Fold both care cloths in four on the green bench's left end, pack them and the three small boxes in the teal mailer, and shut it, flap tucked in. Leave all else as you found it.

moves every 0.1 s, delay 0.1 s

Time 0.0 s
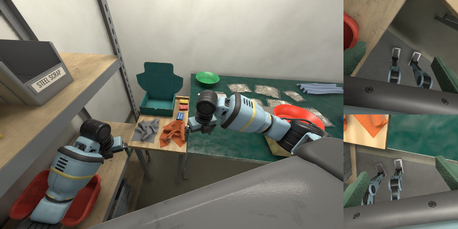C547 R532629335499600501596500528110e602585303 L435644313500600499596500528110e412614244 E483546

hold
B501498497
B505493489
B510487478
B514480468
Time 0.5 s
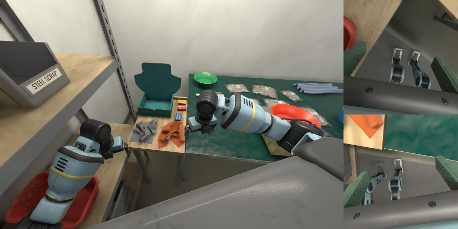C547 R532629335500600501596500528110e602585303 L435644313500600499596500528110e413614245 E483546

B518474459
B521470452
B522467447
B523465445
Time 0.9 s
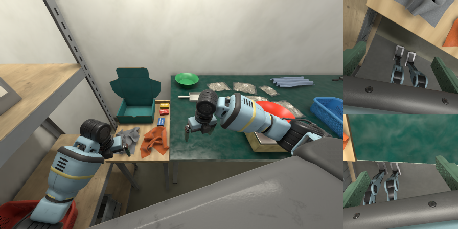C547 R532629335500600501596500528110e602585302 L435644313500600499596500528110e413614244 E483546

B524465445
B522467447
B520470451
B518474458
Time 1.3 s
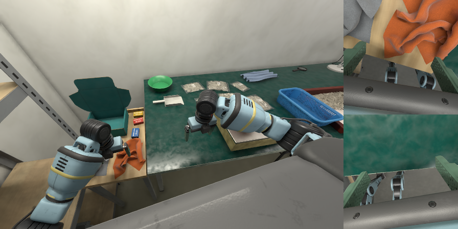C547 R532629335499600501596500528110e599585302 L435644312500600499596501528110e411613240 E483546

B514479467
B510485477
B506492487
hold
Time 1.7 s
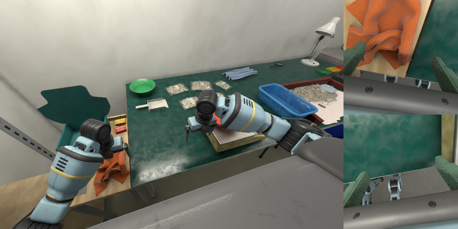C547 R532629335499600501596501528110e601585302 L434644312499600499596501528110e412614244 E483546

hold
hold
hold
hold
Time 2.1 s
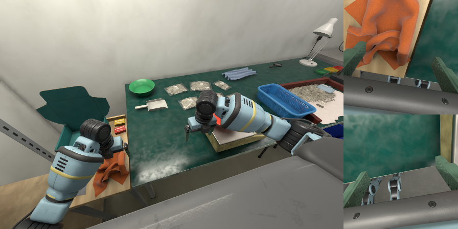C547 R532629335500600501596500528110e602585303 L435644313500600499596500528110e412614244 E483546

hold
hold
E501500
E516497
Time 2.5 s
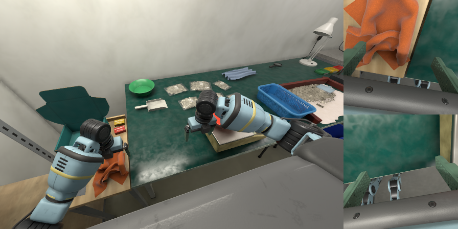C547 R532629335500600501596500528110e602585303 L435644313500600499596500528110e412614244 E483546

E543492
E570487
E580485
E566488
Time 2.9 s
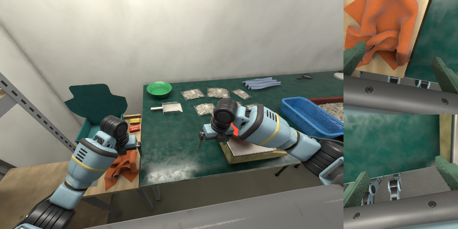C544 R556630324500600501600500504110e617586276 L457645325500600499600500504110e419615264 E497543

hold
hold
hold
hold
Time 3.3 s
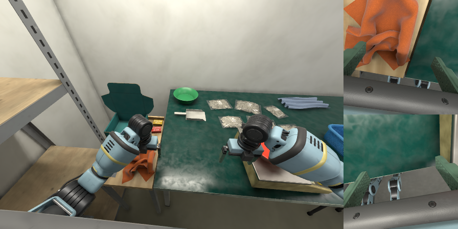C543 R569631315500600501600500491110e622586259 L470646330500600499600500491110e424615275 E505542

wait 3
R496501500500498500500 L498500499500502500500
R491502500501497500494 L496500498501504500494e490497501
R485503499501495500500 L494501497501505499500e484496500
R479504499501493501489 L492501496501507499493e482496499
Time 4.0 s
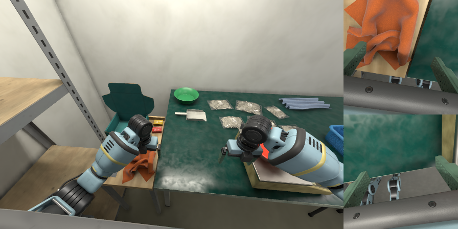C543 R566631315500600502600500494104e620587261 L469646330500600500599500487104e420614275 E505542

R474505499501491501500 L490502494501510499500e477495499
R470506499502489501492 L488502493501512499492e472492499
R466507499502488501500 L486502493502513498500e470490498
R464507499502487501493 L486502493502513498492e470488497
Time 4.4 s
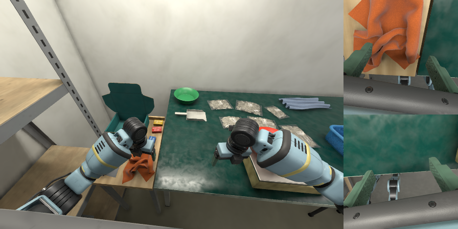C543 R554634314498600504600502509089e613591265 L464646327501600502596499471089e409611274 E505542

R464507499502487501500 L486502492501513499500e474491494
R464507499502487501492 L486502492502514499493
R464508498502487501500 L486503491502514498500
R464508498502487501492 L485502492502514498492
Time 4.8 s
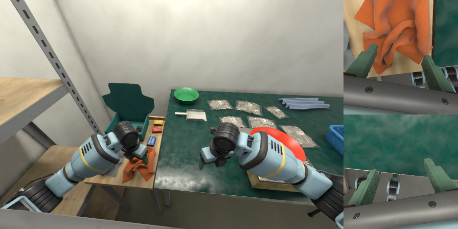C543 R540637314496600506596502527074e606594270 L459647324504600504589498454074e401608272 E505542

R464507499502487501500 L485502493501513499500
R464507499502487501493 L486503492501513499492
R465507499502487501500 L486502492502514498500
R465508499502487501492 L485502492502514498493
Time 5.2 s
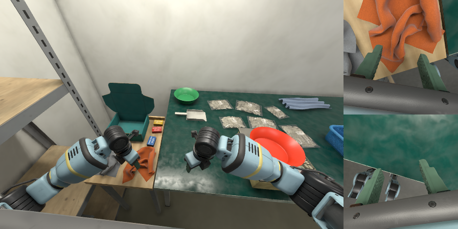C543 R522640313493599508588502548059e593597276 L452648320508600505575497434058e390605266 E505542

R464508499502487501500 L486502492502514499500
R464507498502487501492 L486502493502513499492
R465507499502487501500 L486502492502513499500
R464507499502487502494e475499508 L486502492502514499493
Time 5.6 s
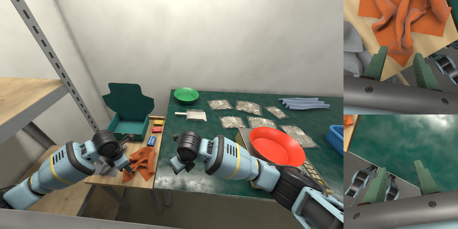C543 R506644313491599509576501565043e581598279 L446649316511599506560498420043e382601261 E505542

R466507499502488501500e476498508 L486503492501513498500
R468506499502489501495 L487502493501512498496
R473505499502490501500 L489501495502510499500
R478504499501492501500 L491501496502508500500
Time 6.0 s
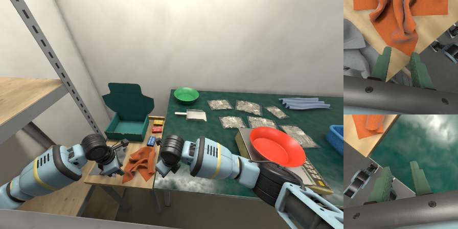C543 R491647312487599510563500577032e570598282 L440650313515599506543499410032e375596256 E505542

R484503499501494501500 L494501496501506499500
R489502499501496501500 L496501497500504499500
R495501500 L498501499500502500500
R499501500500500500497 L499501500500501500497
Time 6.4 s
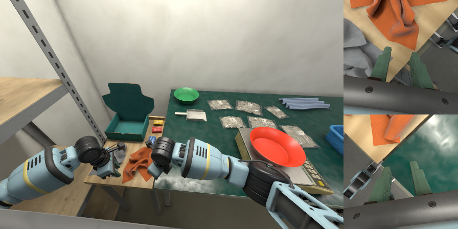C543 R485648312486598510557500582032e566598282 L437650311517598506535500406032e373594255 E505542

R500500500500500500497 L500500500500500500497
hold
hold
hold
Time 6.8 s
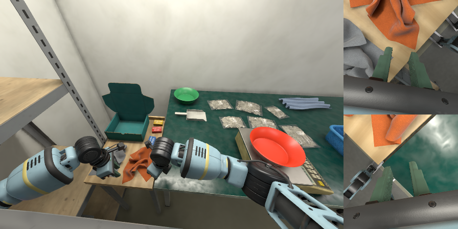C543 R485648312486598510557500582029e566598282 L437650311516598506535500406029e373594255 E505542

L502502499500501501500
L504505498499502501500
L506509497499502502500
L507512496500503503500
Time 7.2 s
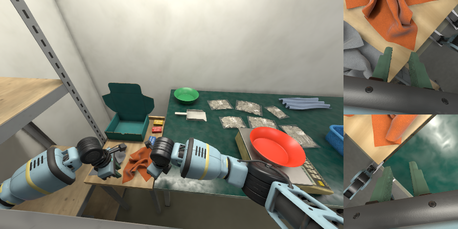C543 R485648312486598510557500582029e566598282 L438652311515599505533500406029e374595255 E505542

L508514497499503502500
L506514498499503502500
L504514499499503503500
L502514500500503503500
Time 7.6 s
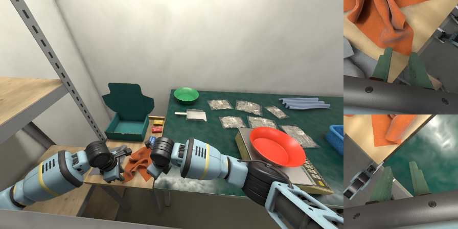C543 R485648312486598510557500582029e566598282 L441659309511599503528500404029e378600257 E505542

L501514500500502501500
L500514501
L500512502
L500508501
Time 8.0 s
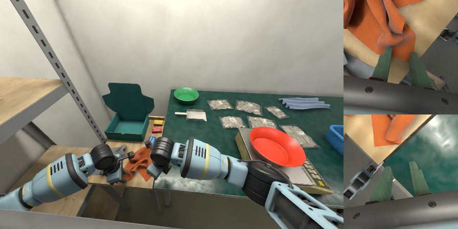C543 R485648312486598510557500582029e566598282 L442664310510599503526500404029e380601257 E505542

hold
L500503500
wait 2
L500503500500500500493
hold
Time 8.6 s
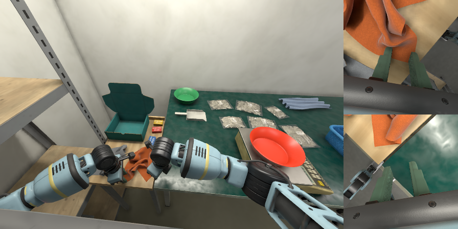C543 R485648312486598510557500582029e566598282 L442665310510599503526500404027e380602257 E505542

hold
hold
L500503500500500500496
hold
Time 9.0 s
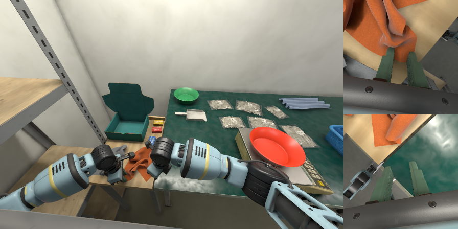C543 R485648312486598510557500582029e566598282 L442665310510599503526500404019e380602257 E505542

hold
hold
L500503500500500500494
hold
hold
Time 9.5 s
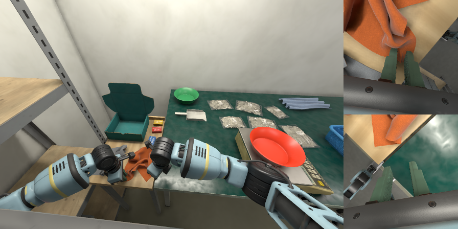C543 R485648312486598510557500582029e566598282 L442665310510599503526500404013e380602257 E505542

hold
L500503499500500500496
hold
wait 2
L500503499500500500497
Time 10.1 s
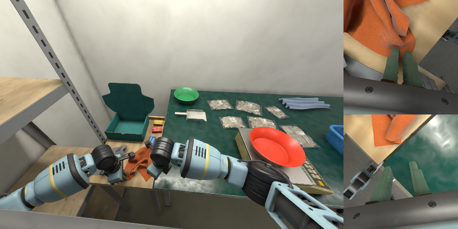C543 R485648312486598510557500582029e566598282 L442665310510599503526500404009e380602257 E505542

hold
L500503500500500500504
hold
L500503499500500500495
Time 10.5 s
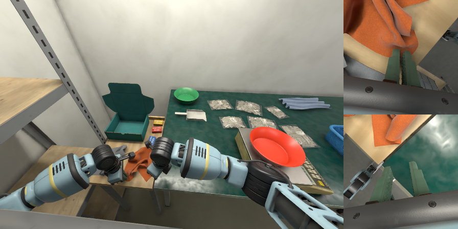C543 R485648312486598510557500582029e566598282 L442665310510599503526500404006e380602257 E505542

hold
hold
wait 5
R496501500 L500502499
R493501500 L500502499500501499500
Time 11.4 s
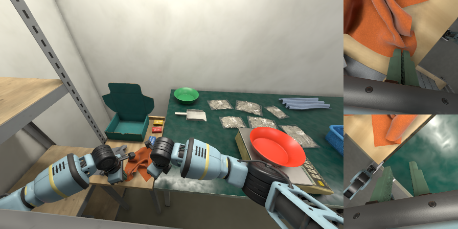C543 R484648312486598510557500582029e565598282 L442665310510599503526500404002e380602257 E505542

R488501499500501499500 L499501499500502499500
R485502499499502499500 L499499499500503499500
R481503499499502499500 L499498499500503499500
R481505499499503499500 L499497500500504498500
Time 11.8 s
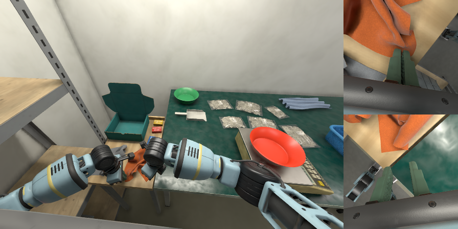C543 R478649312487599509559500581029e558597282 L441665310512599503523500403002e379601256 E505542

R481506498500503499500 L498496500500504498500
R483506499500502499497 L497496500500504499500
R485507499499502499497 L497497500500504498500
R487508499499503499500 L497497500500504498500
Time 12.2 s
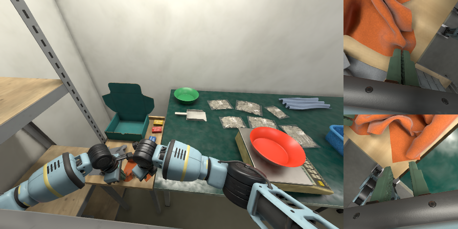C543 R471651311489599509561500579026e551597282 L441663310514599502517500401002e378600256 E505542

R490508499 L497497500501504499500
R493508500500502500500 L497497500501505498500
R496509500500502499500 L496498500500505498500
R498510500499502499500 L495498501500506498500
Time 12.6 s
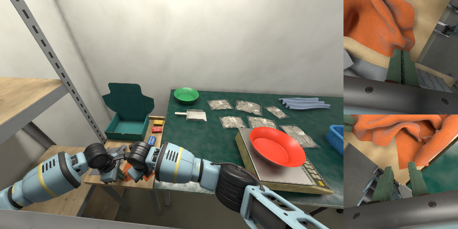C543 R467655311491599508564499576026e544598280 L439662310517598501509500400002e376597256 E505542

R500512501 L494497501500508497500
R501514502 L493497500500509496500
R502514502 L493498500500509496500
R502511502 L493499500500508497500
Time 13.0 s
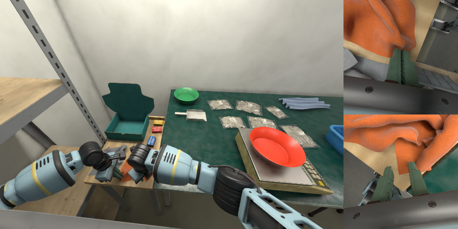C543 R467661312491599508565500576026e543599278 L436661310523597499496500400002e373594255 E505542

R504508504
R506505506 L498500501500502500500
R506503506 L498500500500501500500
R504501505 L499500500
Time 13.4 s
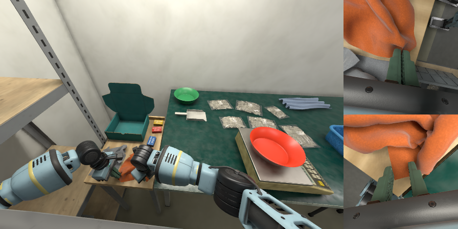C543 R469664314491599508565500576026e544600278 L435660310524597498492500400002e372593254 E505542

hold
hold
R500500500
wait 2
R501501500
R503501500
R504501500
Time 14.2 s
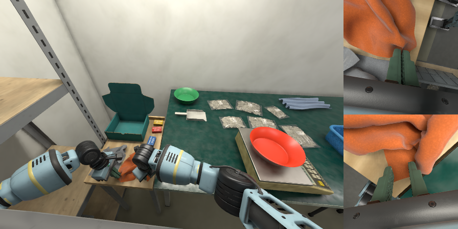C543 R470664314491599508565500576026e545600278 L435660310524597498492500400002e372593255 E505542

R503502500e504498502
R502503500
R502503501
R501504500
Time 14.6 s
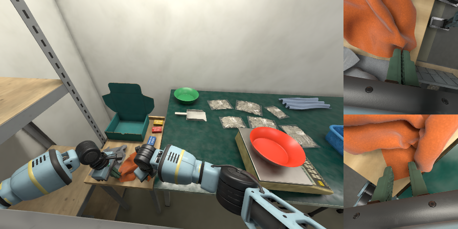C543 R471664315491599508565500576026e546599279 L435660310524597498492500400002e372593255 E505542

R501505500500500500500
hold
hold
R501505500500500500494
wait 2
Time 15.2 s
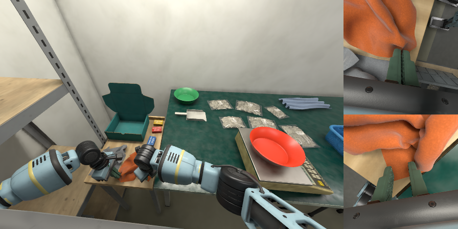C543 R471664315491599509565499576021e546599279 L435661310524597498492500400002e372593255 E505542

hold
R501505500499500500495
R501504500
hold
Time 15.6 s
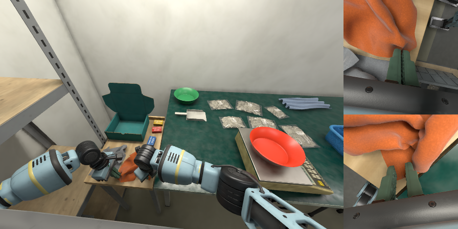C543 R471664315491599508565499576016e546599279 L435661310524597498492500400002e372593255 E505542

hold
R501504499500500500496
hold
hold
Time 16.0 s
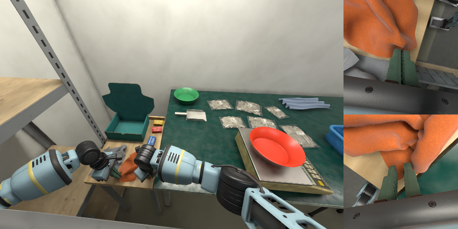C543 R471664315491599509565499576012e546599279 L435660310524597498492500400002e372593255 E505542

hold
R500504499499501500496
hold
hold
hold
